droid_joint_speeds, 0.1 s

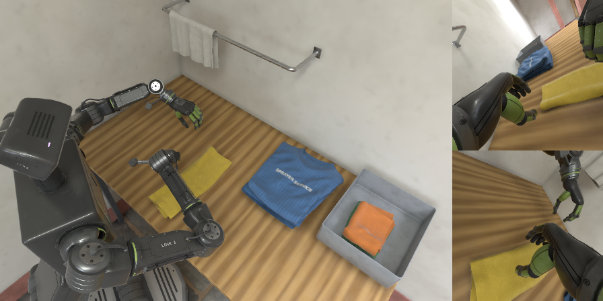R joints 65 6 -81 108 46 -71 35, 346 162 928, 1 2 -100, 44 90 2, 66, tips 15 7 124, 21 88 125, 4 87 125, -12 88 122, -28 90 109. L joints 32 57 -22 86 105 -63 -54, 523 316 956, 20 -29 -94, -54 77 -35, 40, tips 14 -19 124, 21 -74 125, 4 -74 125, -13 -75 121, -28 -77 109. Torso joints 438. Base. Camera 199 -600 1924, 31 57 -76, 88 -48 0

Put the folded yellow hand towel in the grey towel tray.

[-0.09, -0.07, 0.04, -0.19, -0.37, -0.20, 0.51, 0.25, 0.000, -0.012, 0.000, 0.000, 0.000, 0.000, 0.000, 0.012, 0.000, 0.000, 0.000, 0.000, 0.000, 0.009, 0.000, 0.00, 0.00, 0.00, 0.00, 0.00, 0.00, 0.00, 0.58, 0.000, 0.000, 0.000, 0.000, 0.000, 0.000, 0.000, 0.000, 0.000, 0.000, 0.000, 0.000, 0.000, 0.000, 0.000, 0.000, 0.000, 0.000, 0.00]
